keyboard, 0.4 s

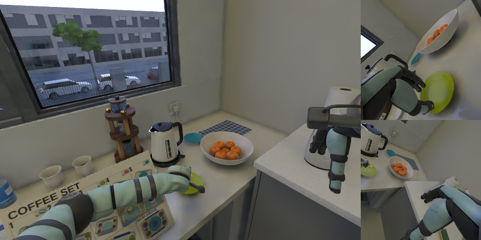R 238 208 231, 0 100 0, 38 0 93, 81, tips 13 -10 103, 18 89 104, 3 90 105. L 2 554 541, 2 97 23, -15 23 -96, 30, tips 13 -18 104, 18 -61 105, 3 -61 105. Base. Camera 1394, -2 43 90, 100 5 0

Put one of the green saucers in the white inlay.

L> d1 f35 w5 i1 q3 l1 x1
